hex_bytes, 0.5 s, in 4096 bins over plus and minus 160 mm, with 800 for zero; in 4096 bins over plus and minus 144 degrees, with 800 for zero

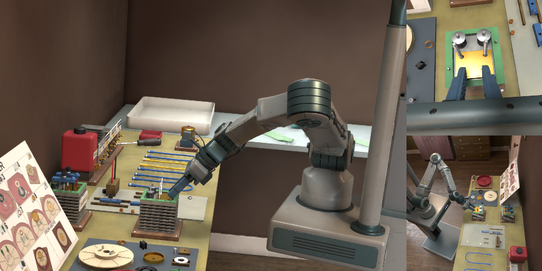R -38 593 1717, -64 77 3, 7 1 100, 23. Base. Camera 1533, 2 24 97, 100 -8 0

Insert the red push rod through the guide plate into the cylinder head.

8277FE7D1800800800A78800800800
